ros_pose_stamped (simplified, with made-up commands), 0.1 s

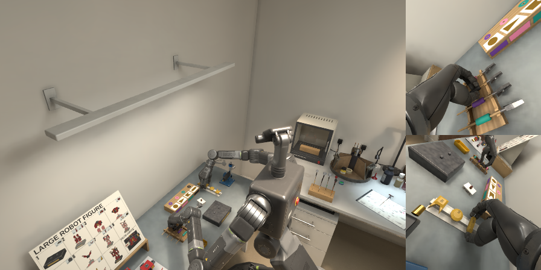R 531 -209 791, -1 2 -100, -1 100 2, 43, tips 15 18 124, 24 76 125, 6 77 125, -10 40 61, -21 39 55. L 471 199 787, 11 7 -99, -99 -2 -11, 8, tips 15 -35 124, 24 -58 125, 7 -58 125, -10 -40 63, -21 -39 57. Base. Camera -230 941 1961, 50 -72 -48, -82 -57 0
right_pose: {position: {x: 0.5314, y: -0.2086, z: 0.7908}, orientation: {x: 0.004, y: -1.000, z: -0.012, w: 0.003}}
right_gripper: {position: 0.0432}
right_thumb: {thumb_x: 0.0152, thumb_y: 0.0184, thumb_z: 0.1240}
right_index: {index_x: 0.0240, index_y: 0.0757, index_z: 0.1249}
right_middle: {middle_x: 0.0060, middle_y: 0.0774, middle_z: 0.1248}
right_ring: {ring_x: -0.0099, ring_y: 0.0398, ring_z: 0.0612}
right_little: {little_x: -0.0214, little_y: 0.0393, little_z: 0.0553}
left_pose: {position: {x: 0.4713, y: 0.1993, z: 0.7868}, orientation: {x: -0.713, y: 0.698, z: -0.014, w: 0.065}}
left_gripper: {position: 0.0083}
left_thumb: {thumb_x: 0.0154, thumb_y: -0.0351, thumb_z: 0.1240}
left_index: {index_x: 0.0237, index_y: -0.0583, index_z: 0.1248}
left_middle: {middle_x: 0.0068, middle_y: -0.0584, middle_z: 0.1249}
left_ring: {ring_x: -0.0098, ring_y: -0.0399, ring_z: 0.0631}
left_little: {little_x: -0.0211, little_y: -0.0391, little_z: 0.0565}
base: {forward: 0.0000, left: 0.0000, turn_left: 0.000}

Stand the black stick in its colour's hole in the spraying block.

right_pose: {position: {x: 0.5314, y: -0.2086, z: 0.7910}, orientation: {x: 0.004, y: -1.000, z: -0.012, w: 0.003}}
right_gripper: {position: 0.0284}
right_thumb: {thumb_x: 0.0152, thumb_y: 0.0229, thumb_z: 0.1234}
right_index: {index_x: 0.0237, index_y: 0.0745, index_z: 0.1244}
right_middle: {middle_x: 0.0060, middle_y: 0.0743, middle_z: 0.1243}
right_ring: {ring_x: -0.0099, ring_y: 0.0408, ring_z: 0.0599}
right_little: {little_x: -0.0214, little_y: 0.0403, little_z: 0.0538}
left_pose: {position: {x: 0.4711, y: 0.1993, z: 0.7871}, orientation: {x: -0.713, y: 0.698, z: -0.014, w: 0.065}}
left_gripper: {position: 0.0000}
left_thumb: {thumb_x: 0.0155, thumb_y: -0.0401, thumb_z: 0.1226}
left_index: {index_x: 0.0232, index_y: -0.0552, index_z: 0.1236}
left_middle: {middle_x: 0.0058, middle_y: -0.0564, middle_z: 0.1249}
left_ring: {ring_x: -0.0099, ring_y: -0.0399, ring_z: 0.0607}
left_little: {little_x: -0.0211, little_y: -0.0402, little_z: 0.0545}
base: {forward: 0.0000, left: 0.0001, turn_left: 0.000}
